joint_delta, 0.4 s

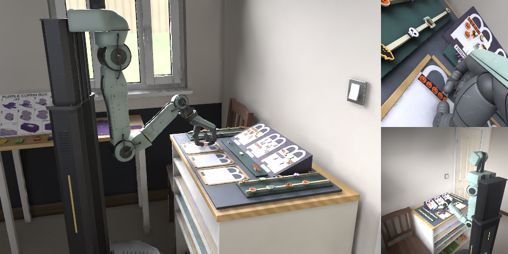R joints -33 -5 132 -16 -92 4, 450 183 12, 6 -18 -98, 94 35 0, 7, tips 22 37 129, 24 74 131, 8 53 89, -14 49 80. Torso joints 601. Base. Camera 495 -1429 619, -7 95 -30, 100 7 -2

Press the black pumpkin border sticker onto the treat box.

R507499501504501495499t500501500i500500500m500500500r500500500 B500500500
